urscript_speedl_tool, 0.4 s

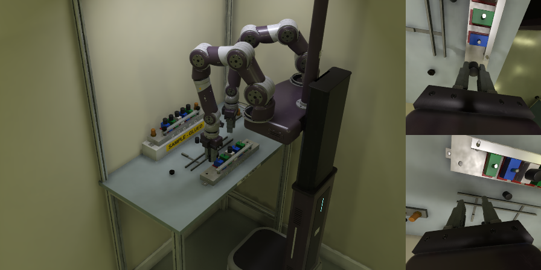R 138 1269 1943, 1 100 -1, -31 -1 -95, 39. L 33 1267 1693, -1 100 -1, 75 1 -66, 22. Base. Camera 1382, 0 56 83, 100 0 0

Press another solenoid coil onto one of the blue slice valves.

speedl(in_tool([-0.046, -0.223, 0.019, 0.00, 0.00, -0.68]), a=5) # right
rq_move(150) # right
speedl(in_tool([0.231, -0.006, -0.029, 0.00, 0.01, -0.06]), a=5) # left
rq_move(255) # left
set_base([0.000, 0.000, 0.000])
